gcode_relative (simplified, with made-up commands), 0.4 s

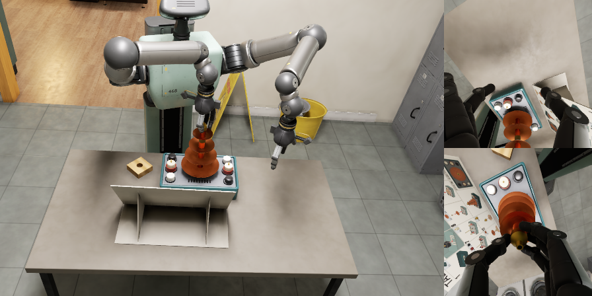R 303 19 313, -3 2 -100, -78 63 4, 23, tips 0 -19 145, 23 11 145, 0 21 148, -23 10 145. L 520 241 283, 0 0 -100, 66 -75 0, 80, tips 0 50 145, 23 -103 129, 0 -48 146, -23 -103 129. Base. Camera 1428 -445 1245, -68 34 -65, 37 93 9

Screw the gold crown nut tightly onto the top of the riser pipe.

T1 G91 G1 X-1.2 Y-1.5 Z0.0 A0.0 B0.0 C-47.2 S7.8
T1 M100 (middle) 0.0 2.2 1.2
T2 G91 G1 X0.0 Y0.0 Z0.0 A0.0 B0.0 C0.0 S79.6
